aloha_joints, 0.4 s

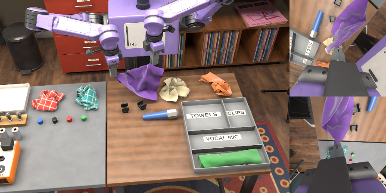R joints 139 54 66 131 -25 -104 -1, 333 -159 160, 0 0 -100, 97 23 1, 2. L joints 149 23 67 112 -10 -94 29, 332 25 216, 0 0 -100, -94 -33 0, 1. Torso joints 616. Base. Camera 1461 -80 1177, -69 4 -72, 8 100 -2
[2.598, 0.404, 1.164, 1.956, -0.167, -1.641, 0.507, 0.01, 2.431, 0.944, 1.152, 2.284, -0.433, -1.816, -0.023, 0.02, 0.616, 0.000, 0.000, 0.000]

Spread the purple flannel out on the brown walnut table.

[2.623, 0.435, 1.193, 1.870, -0.065, -1.805, 0.468, 0.03, 2.564, 0.875, 1.176, 2.131, -0.202, -1.968, 0.079, 0.03, 0.617, 0.000, 0.000, 0.000]
